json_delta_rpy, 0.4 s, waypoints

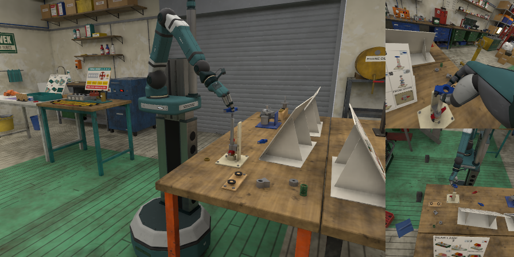R 145 531 257, -33 32 -89, 70 71 0, 12, tips 15 28 124, 15 64 125, 7 45 62. Base. Camera 1169 1055 471, -78 -57 -26, -58 81 -2

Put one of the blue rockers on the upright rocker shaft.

{"arm": {"position": {"x": -2.3, "y": 1.7, "z": -104.5}, "rotation": {"roll": 0.1, "pitch": 0.2, "yaw": 0.2}, "grip": 0.00, "thumb": {"thumb_x": 1.5, "thumb_y": 19.6, "thumb_z": -5.9}, "index": {"index_x": 3.0, "index_y": -18.9, "index_z": -6.3}, "middle": {"middle_x": 0.0, "middle_y": 0.0, "middle_z": -0.1}}}
